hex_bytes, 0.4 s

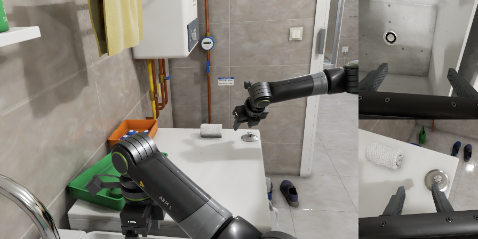R 209 489 1079, -15 78 61, 97 -1 26, 48. L -96 475 490, 0 100 0, 18 0 98, 110. Camera 573, -2 38 92, 100 6 0

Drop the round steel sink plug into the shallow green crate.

83B9F38366D184499E9038027F9802800800800000
